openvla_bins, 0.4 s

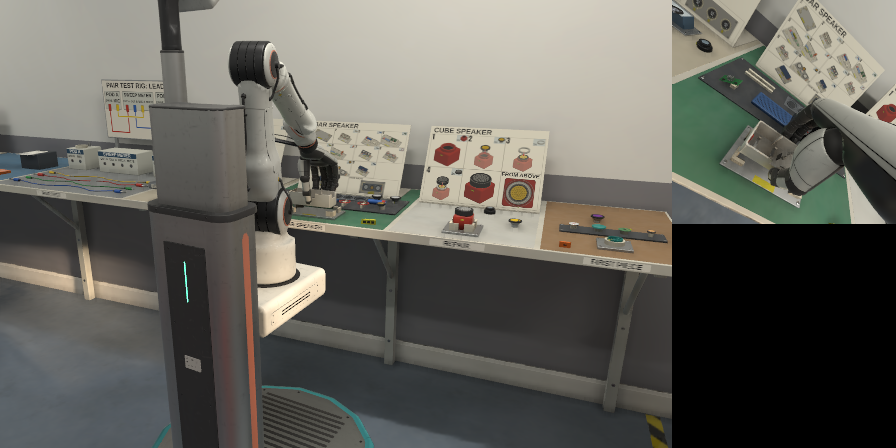R -78 -97 1825, 0 96 29, 37 -27 89, 51, tips 21 29 177, 29 101 178, 6 102 177, -17 101 173, -39 100 155. Base. Camera 493, 0 -96 -29

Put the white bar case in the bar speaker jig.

131 136 127 125 130 128 68 129 128 127 128 128 128 128 128 128 127 127 127 128 128 128 128 128 128
